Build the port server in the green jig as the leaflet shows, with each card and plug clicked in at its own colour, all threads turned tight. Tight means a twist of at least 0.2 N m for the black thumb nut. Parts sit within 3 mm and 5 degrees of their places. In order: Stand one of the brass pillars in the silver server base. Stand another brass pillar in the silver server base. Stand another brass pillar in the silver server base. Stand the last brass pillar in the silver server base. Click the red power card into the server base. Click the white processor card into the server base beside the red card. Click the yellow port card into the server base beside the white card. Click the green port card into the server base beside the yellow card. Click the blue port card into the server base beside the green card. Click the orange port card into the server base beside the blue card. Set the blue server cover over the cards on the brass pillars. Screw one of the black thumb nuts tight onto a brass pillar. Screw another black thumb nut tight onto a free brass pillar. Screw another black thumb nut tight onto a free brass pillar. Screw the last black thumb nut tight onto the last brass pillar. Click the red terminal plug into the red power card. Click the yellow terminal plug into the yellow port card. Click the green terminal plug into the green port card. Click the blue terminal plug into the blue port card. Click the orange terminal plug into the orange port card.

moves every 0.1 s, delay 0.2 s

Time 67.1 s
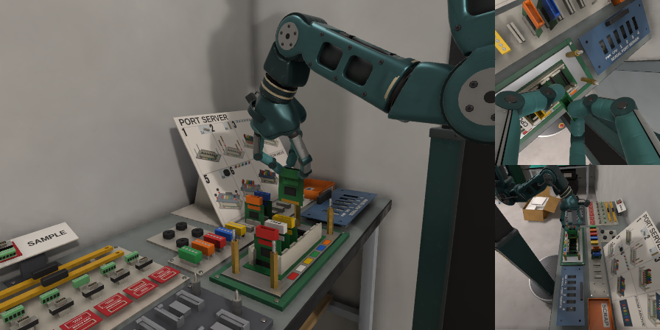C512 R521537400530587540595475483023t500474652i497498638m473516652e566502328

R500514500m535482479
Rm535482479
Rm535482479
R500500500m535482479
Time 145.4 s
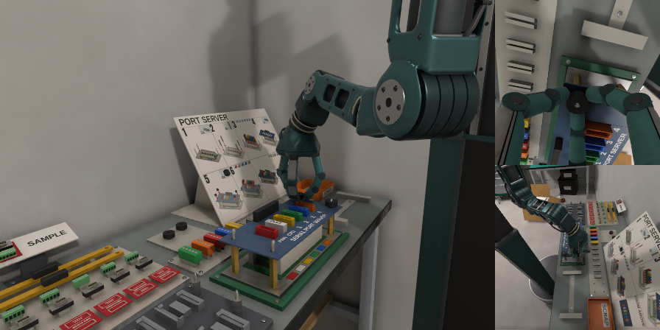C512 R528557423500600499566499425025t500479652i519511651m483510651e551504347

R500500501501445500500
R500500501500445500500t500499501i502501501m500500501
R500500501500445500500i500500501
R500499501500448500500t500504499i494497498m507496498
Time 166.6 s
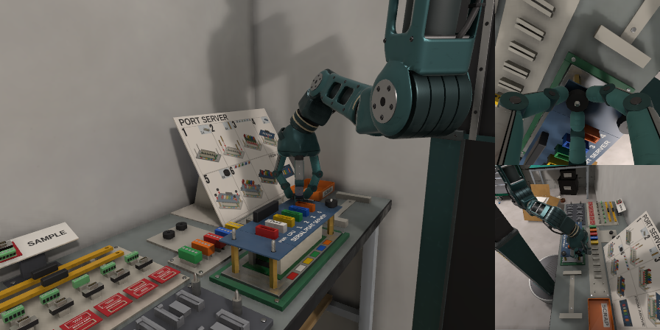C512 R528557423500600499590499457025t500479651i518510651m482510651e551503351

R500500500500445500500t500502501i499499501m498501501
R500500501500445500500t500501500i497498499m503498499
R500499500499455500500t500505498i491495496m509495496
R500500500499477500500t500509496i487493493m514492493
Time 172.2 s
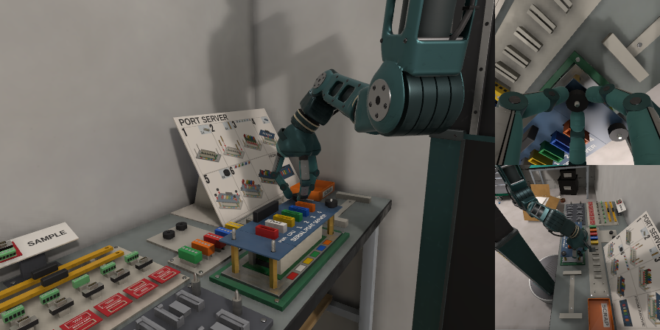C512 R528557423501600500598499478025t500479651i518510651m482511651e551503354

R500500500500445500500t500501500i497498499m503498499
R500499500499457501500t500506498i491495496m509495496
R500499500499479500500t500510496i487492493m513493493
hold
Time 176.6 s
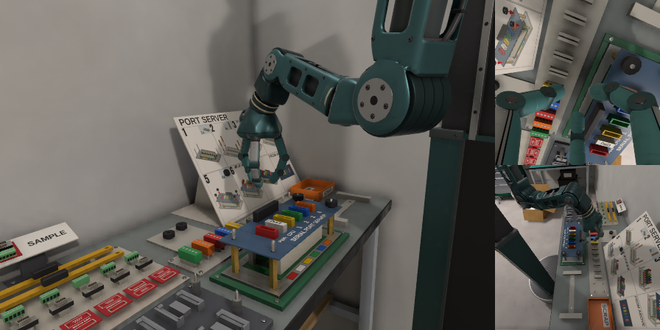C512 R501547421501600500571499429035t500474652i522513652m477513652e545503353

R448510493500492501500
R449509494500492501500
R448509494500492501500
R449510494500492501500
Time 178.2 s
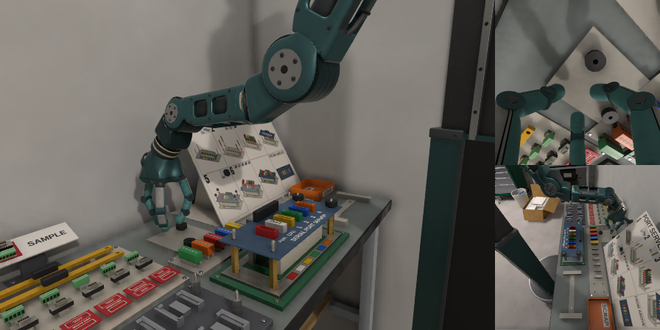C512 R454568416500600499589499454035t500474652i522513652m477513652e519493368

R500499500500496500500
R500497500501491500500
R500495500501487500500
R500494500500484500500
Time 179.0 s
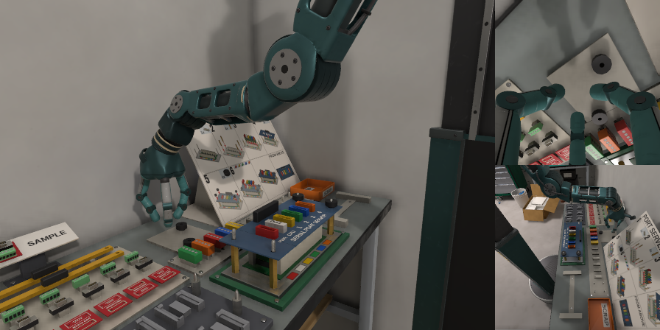C512 R454565416499600501599501485035t500474652i522513652m477513652e520492370

R505501496500482500500
R505501496500481500500
R505501496501482500500
R505501496501482500500
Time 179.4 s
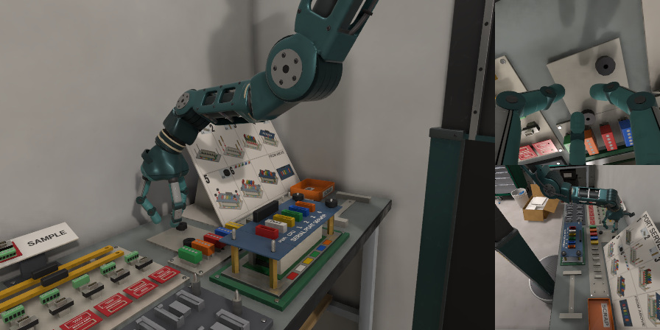C512 R456565414499600501599501513035t500474652i522513652m477513652e520492371

R505501496500482500500
R505500497500482500500
R505501496500482499500
R505501496501482499500
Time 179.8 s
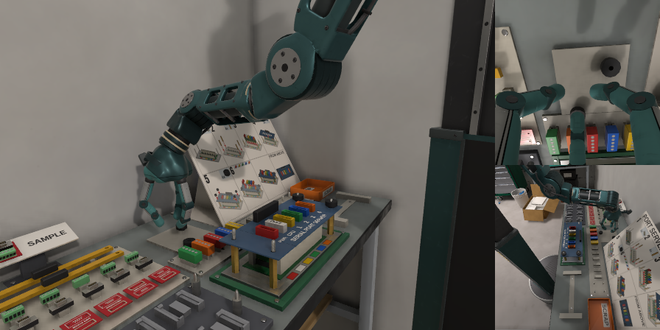C512 R458565413498600502592501540035t500474652i522513652m477513652e520491373

R505501496501482500500
R505501496500482500500
R505501496500482500500
R505501496500482500500
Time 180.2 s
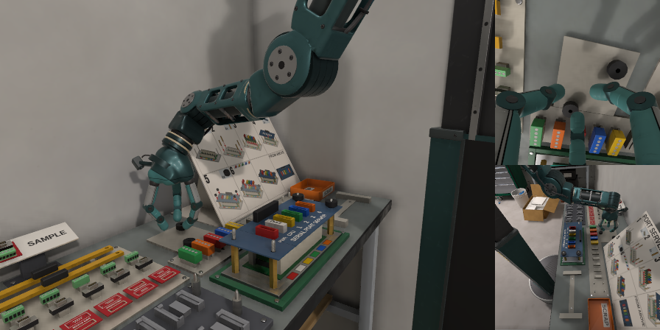C512 R460566411498600503577500563035t500474652i522513652m477513652e519490375

R505501496500482500500
R505501496501482500500
R505501496501482500500
R505501496500481499500
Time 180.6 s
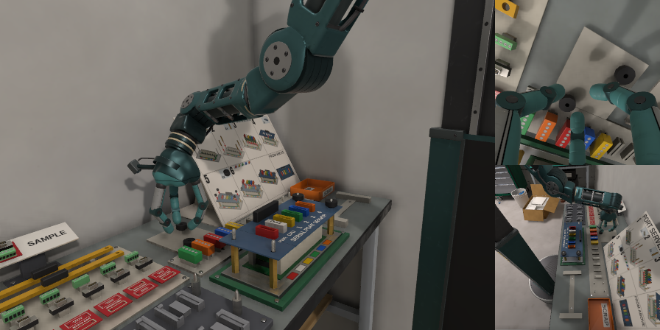C512 R462566409497600503557499582035t500474652i522513652m477513652e518489376

R505501496500482499500
R505501496500482500500
R505501496501482500500
R504500496501484500500
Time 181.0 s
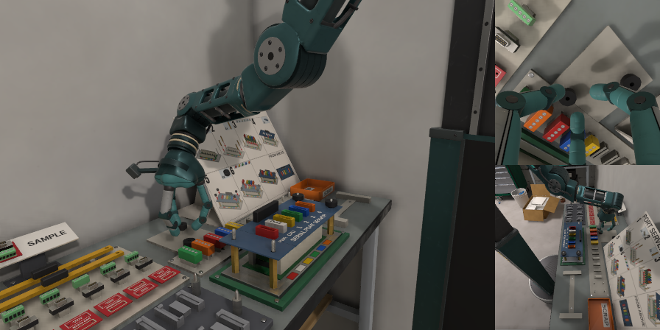C512 R464567407496600503532499595035t500474652i522513652m477513652e516487378

R503500497500488500500
R503500498500491500500
hold
hold
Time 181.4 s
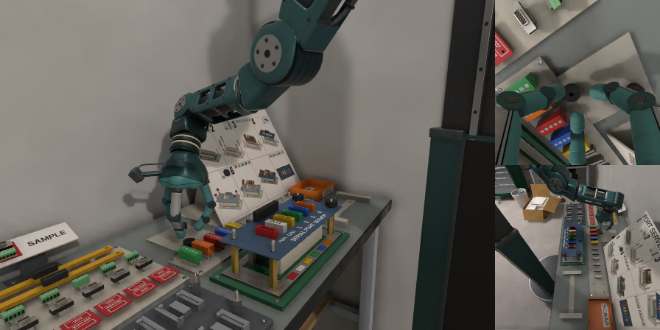C512 R466567406495600503513498599035t500474652i522513652m477513652e515486378

hold
R499507501500500499500
R498515502
R498516502
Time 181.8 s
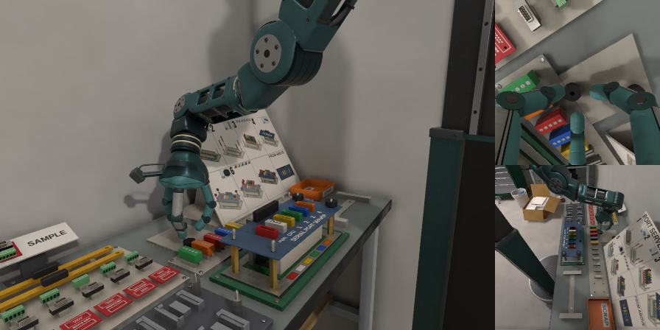C512 R466568406496600503512498599035t500474652i522513652m477513652e514485379

R499513501t500503500i498499500m502499500
R500508500t500505500i496498500m504498500
R500504500t500505500i496498500m504498500
R500501500t500505500i496498500m504498500
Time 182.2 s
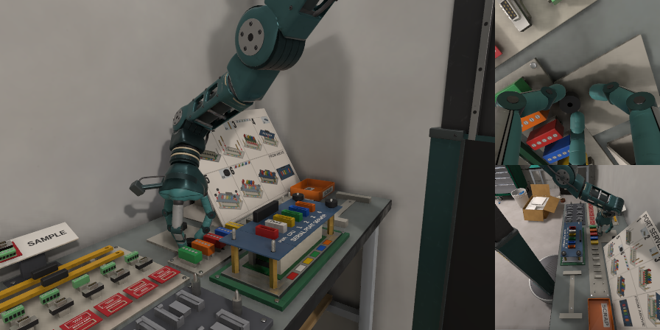C512 R465574407496600503512498599031t500477653i521512652m479512652e509479384

Rt500499500i496498500m499500500
Rt500504498i496498498m505497498
Rt500509496i491495495m511494495
R500499500t500514494i487492492m517490491
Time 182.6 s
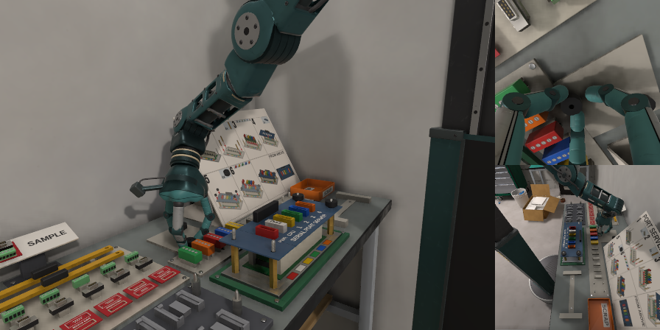C512 R465574407496600503512498599026t500478653i516509652m480512653e508477385

R500491500500501500500
R501482499500502500500t500513494i494496497m517490492
R505477495500505500500t500514494i496497498
R508474493501508500500m516490492
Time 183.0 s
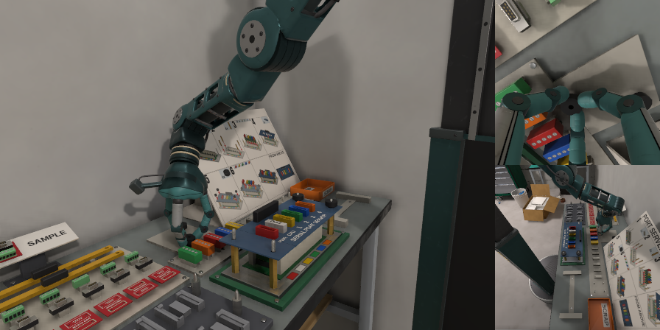C512 R465570407496600503513498599018t500479652i508505647m481511652e512483381

R513474488500509500500
R522477480500511500500
R531480472500512500500
R537482466500513499500
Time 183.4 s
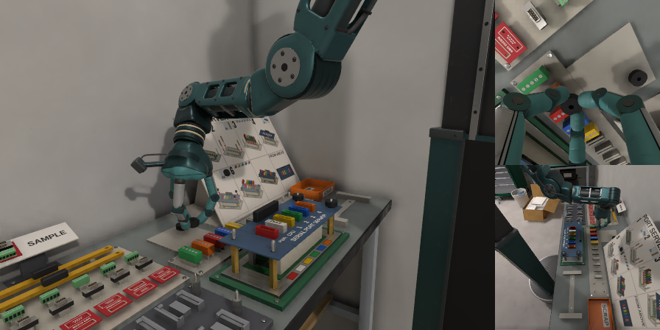C512 R471560401496600504526497596018t500480652i509505648m481511652e524494369

R539483464500513499500
R540483463499513500500
R540484464499514500500m516489491
R540484464500514499500m516489491
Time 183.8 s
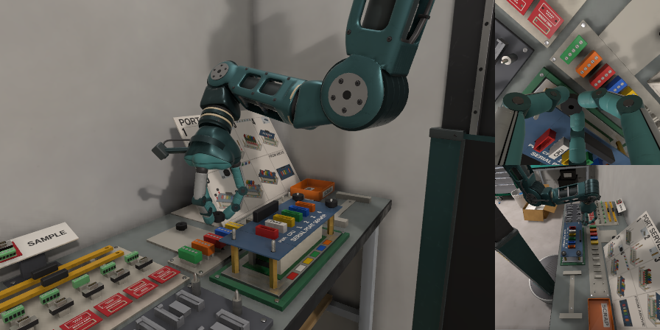C512 R487552386497600505544497590018t500480652i509505648m481511652e542503352

R539485465500513499500m516489491
R533487470499511500500m516489491
R525492476499509500500m516489491
R515502486500507499500m516489491
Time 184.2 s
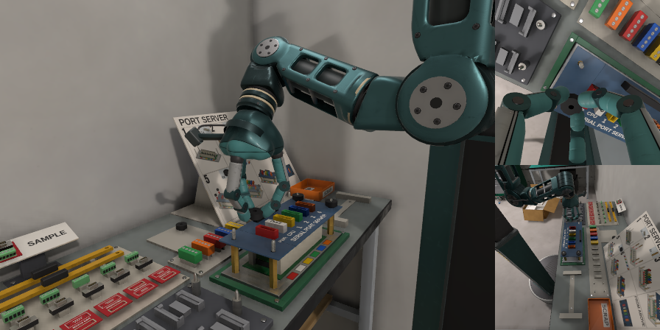C512 R504545371498600505561497580018t500480652i509505648m481511652e558503335

R506510495500505499500m516489491
R501508499m515488491
Rm515488491
Rm515488491
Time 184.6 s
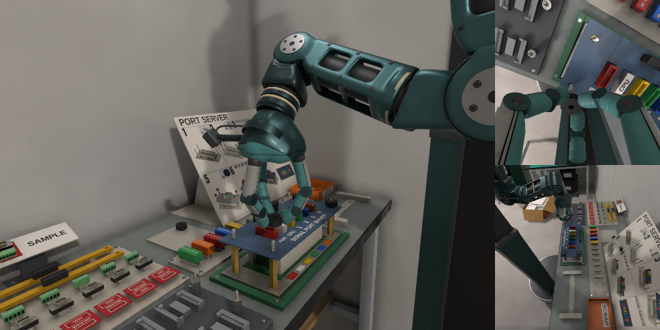C512 R508547367499600505567497575018t500480652i509505648m481511652e563502329

R500500500m515488491
R500502500i496498498m515488491
R499510500498500499500m515488491
R498516500497500498500m515488491
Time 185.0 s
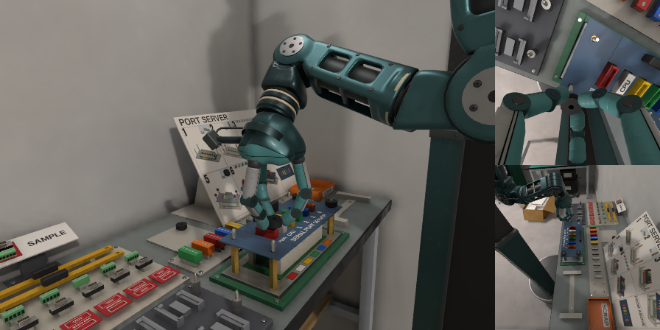C512 R508547367499600505566497575018t500480652i509505648m481511652e563502329

R498515501m515488491
R499512500499500499500m515487491
Rm515487491
R501504499m515487492
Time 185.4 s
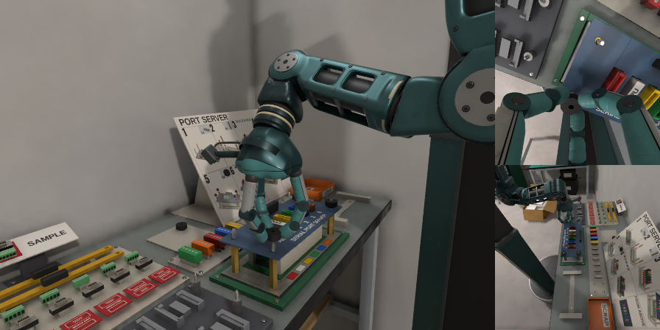C512 R507553367501600502566498575018t500480652i509505648m482511652e562502331

Rm514487492
Rm514487492
Rt499513494m514487492
R501503498t499513494m514487492
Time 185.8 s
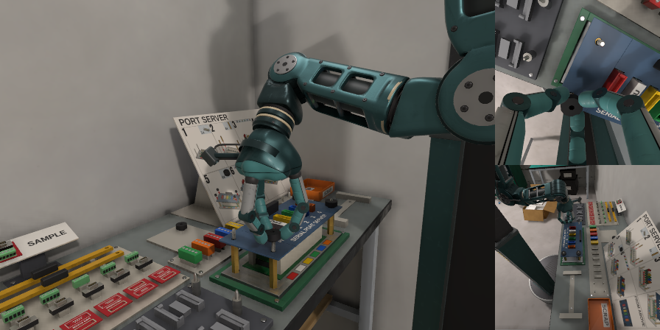C512 R507553367501600501566498575018t500480652i509505648m482511652e562503331

Rt499513494m514487492
R501504497t499513494m514487492
Rt499513494m514487492
Rt499513494m514487492
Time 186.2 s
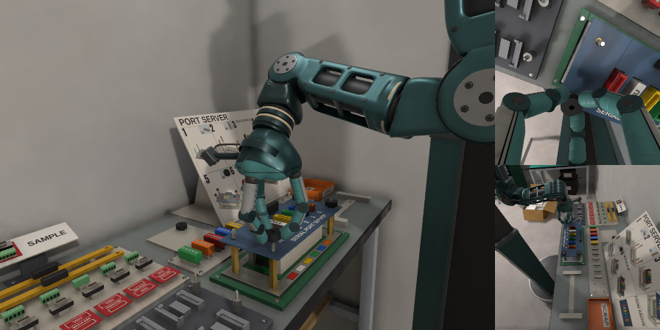C512 R507553367501600501566498575018t500480652i509505648m482511652e562503331

Rt499513494m514487491
Rt499513494m514487491
Rt499513494m514487492
Rt499513494m514487492
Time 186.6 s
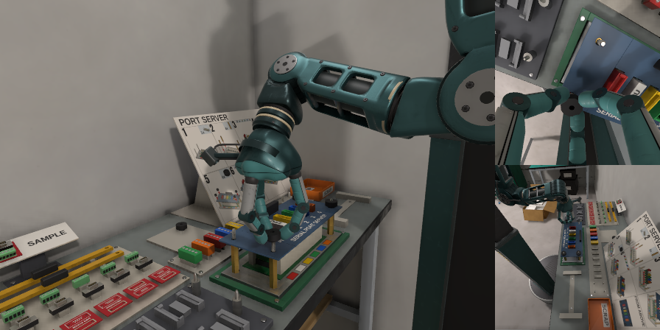C512 R507553367501600501566498575018t500480652i509505648m481511651e562502330

Rt499513494m514487492
Rt499513494m514487492
Rt499513494m514487492
R501503498t499513494i496498498m514487492
Rt499513494m514487492
R501502499t499513494m514487492
Rt499513494m514487492
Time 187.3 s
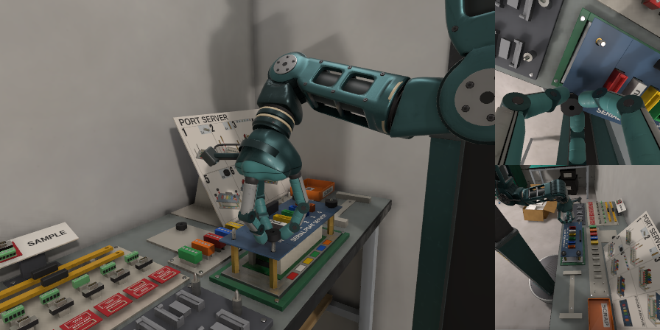C512 R507553367501600501566498575018t500480652i509505648m481511651e562503331

Rt499513494m514487492
R501501498t499513494m514487492
R501500498t499513494m514487492
Rt499513494m514487492
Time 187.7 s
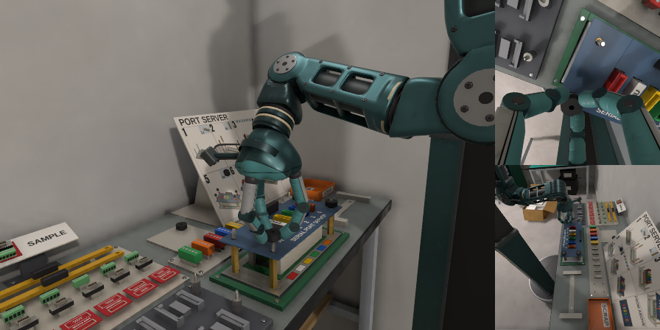C512 R507553367501600501566498575018t500480652i509505648m482511651e562503331

R499499500t499513494m514486492
R498498501t499513494m514486492
R499500502t499513494i497498499m514486492
Rt499513494m514486492
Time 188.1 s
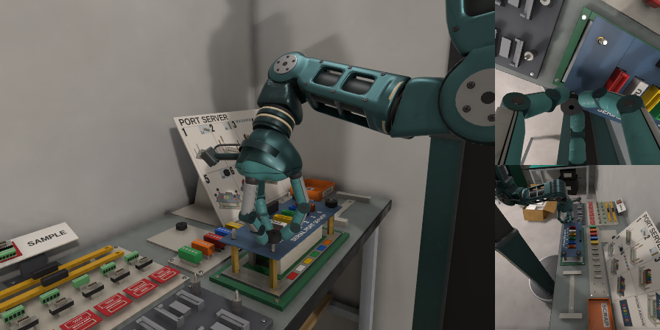C512 R507553366502600501566498575018t500480652i509505648m481511652e562503331

R500502500t499513494m514486492
R500503500t499513494i496498498m514486492
Rt499513494m514486492
Rt499513494m514486492
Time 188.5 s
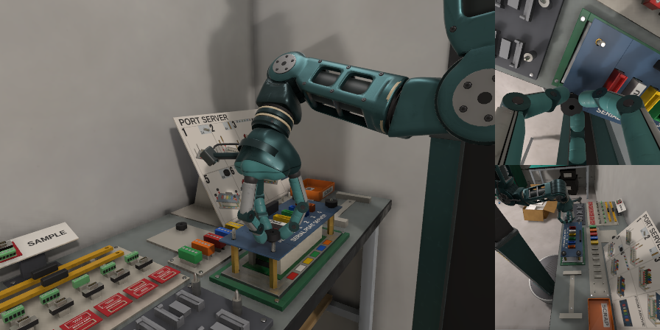C512 R507553367501600501566498575018t500480652i509505649m481511652e562503331

R501500501t499513494m514486492
Rt499513494m514486492
R501501501t499513494m514486492
R502499500t499513494m514486492
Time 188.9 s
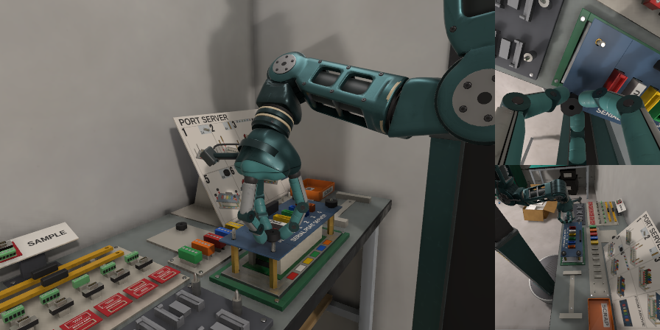C512 R507553367502600501566498575018t500480652i509505649m481511652e562503331

R502499499t499513494m514486492
R501501499t499513494m514486492
R500502499t499513494m514486492
R500503499t499513494m514486492
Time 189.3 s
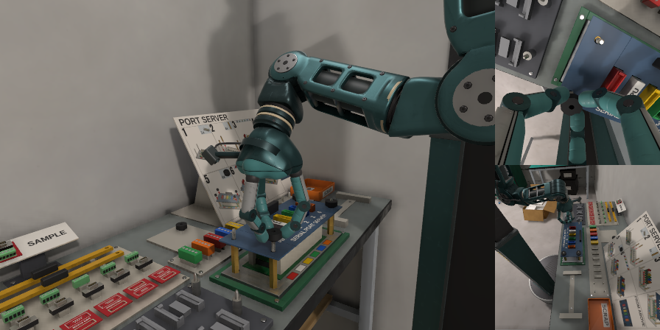C512 R507553367502600501567498575018t500480652i509505648m481511652e562503330

Rt499513494m514486492
R499502500t499513494m514486492
R499501499t499513494m513486491
R499500497t499513495m514486492
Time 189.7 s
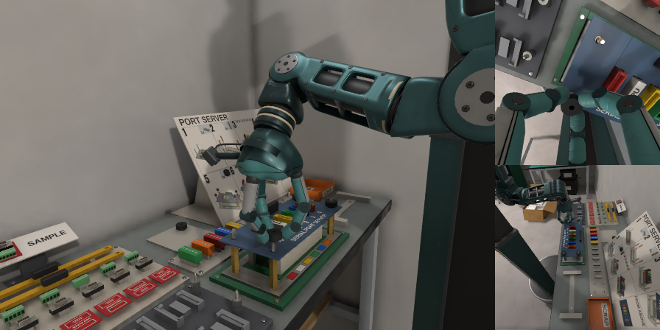C512 R507553367501600501566498575018t500480652i509505648m481511652e562502330

Rt499513495m513486492
R499499500t499514494i497498498m513486492
R498499500t499514494m513486492
Rt499514494m513486492
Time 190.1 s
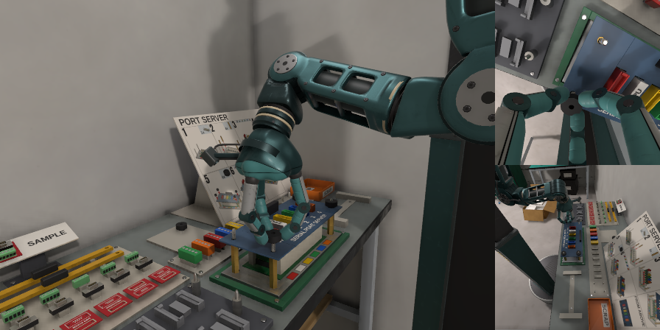C512 R507553366502600501566498575018t500480652i509505648m481511652e562502330

R500501500t499514494m513486492
R500502501t499513494m513486492
R500503500t499513494m513486492
R501503500t499513494i498499499m513486492
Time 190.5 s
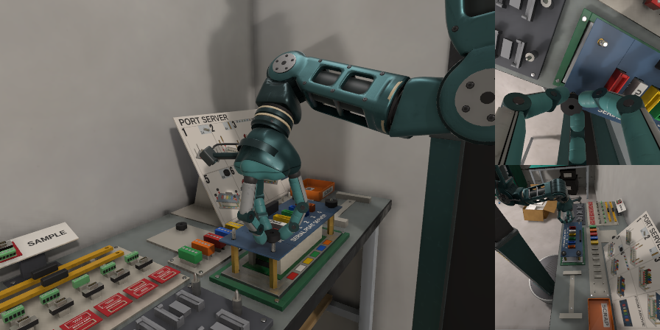C512 R507553366502600501566498575018t500480652i509505648m481511652e562502331

R501502501t499513494m513486492
R500501501t499514494m513486492
R500500501t499514494m513486492
Rt499514494m513486492
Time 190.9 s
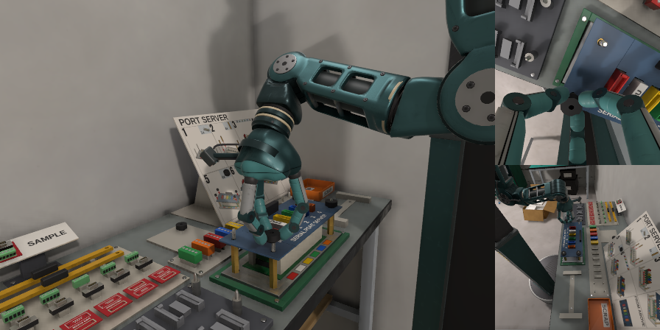C512 R507553366501600501566498575018t500480652i509505648m482511652e562503331

R499500502t499514494m513485492
R499499502t499514493m513485492
R499501501t499514493m513485492
Rt499514494m513485492
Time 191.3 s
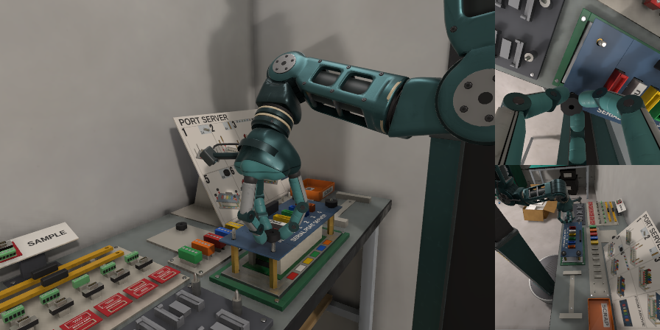C512 R506553367502600501566498575018t500480652i509505648m481511652e562503331

R500502500t499513494m513485492
R500502499t499513494m513485492
Rt499513494m513485492
Rt499513494m513485492
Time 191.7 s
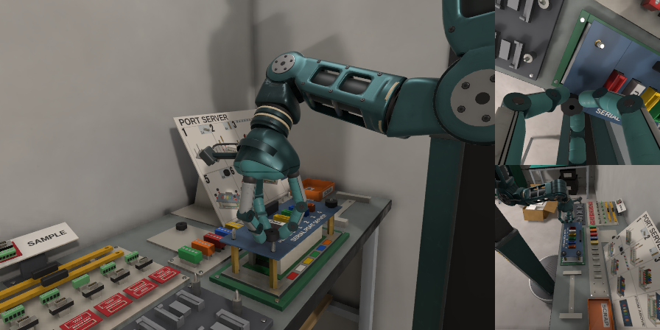C512 R506553367501600501566498575018t500480652i510506648m481511652e562503331

R500500500t499513494m513485492
R501500500t499513494m513485492
Rt499513494m513485492
R501499501t499513494m513485492
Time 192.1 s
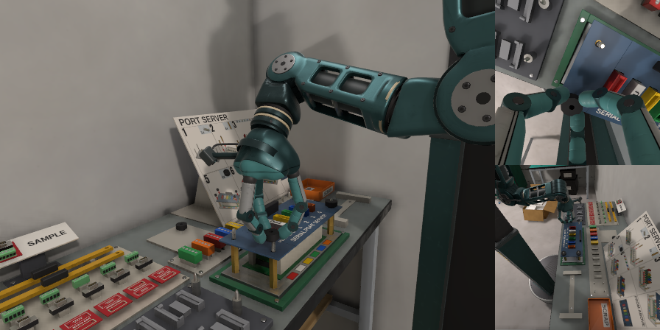C512 R506553367502600501566498575018t500480652i510506648m481511652e562503331

R502500501t499513494m513485492
R501501501t499513494m513485492
R500502500t499513494m513485492
R500502500t499513494m513485492
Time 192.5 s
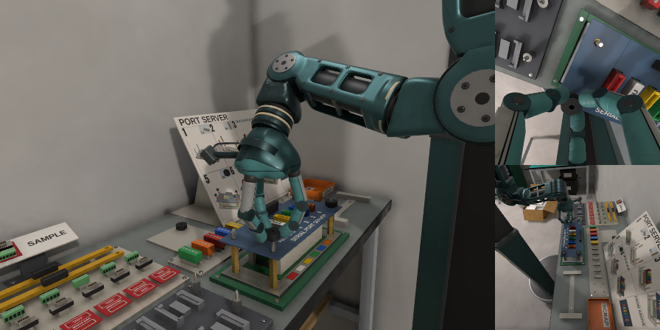C512 R507553367501600501566498575018t500480652i510506648m481511652e562503331

R500502500t499513494m513485492
R499502500t499513494m512485492
R500501500t499513494m512485492
R501500499t499513494m513485492
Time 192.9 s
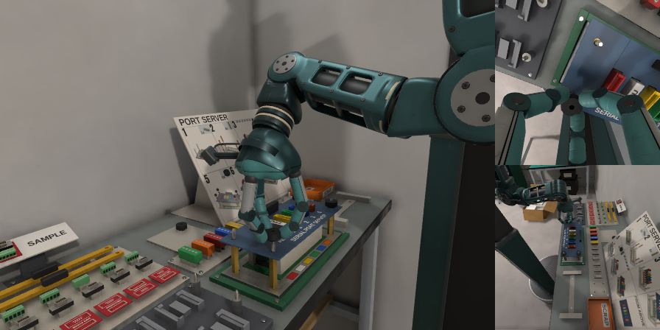C512 R507553367501600501566498575018t500480652i510506648m481511652e561503331

Rt499513494m513485492
R502499500t499513494m512485492
R502500499t499513494m512485492
R501501499t499513494m513485492
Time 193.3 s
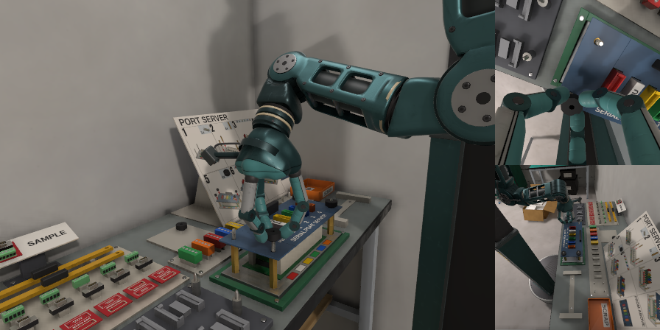C512 R507553367502600501566498575018t500480652i510506648m481511652e562503331

R500502500t499513494m513485492
R500502500t499513494m512485492
R500502500t499513494m512485492
Rt499513494m512485492
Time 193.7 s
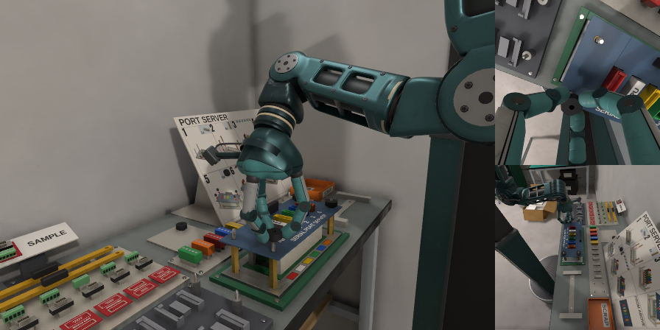C512 R507553367501600501566498575018t500480652i510506648m481511652e562502330

R500501499t499513494i497499499m513485492
R500500499t499513494i497499499m512485492
R500500499t499513494i497499499m512485492
R500499498t499513494i497499499m512485492
